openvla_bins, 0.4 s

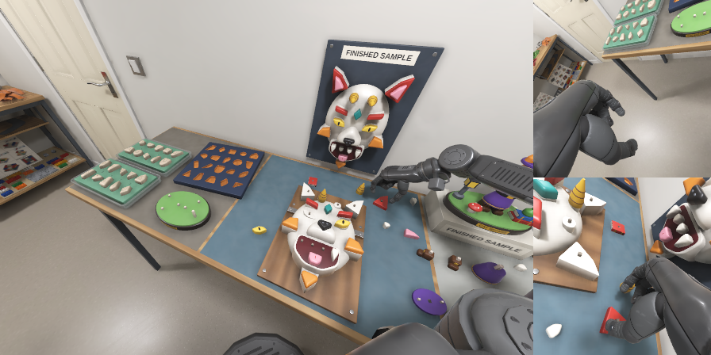R 398 59 651, -2 74 68, -70 -49 51, 29, tips 15 16 125, 15 78 125, 6 43 74, -10 40 65, -22 39 59. L -489 222 228, -1 74 68, 35 64 -69, 24, tips 15 -20 124, 15 -74 125, 6 -44 74, -10 -40 66, -21 -39 59. Base. Camera 549, 1 -74 -68

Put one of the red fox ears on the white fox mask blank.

145 124 141 128 124 123 78 128 128 128 128 128 128 128 128 128 128 128 128 128 128 128 128 128 128 128 128 128 65 128 128 128 128 128 128 128 128 128 128 128 128 128 128 128 128 128 128
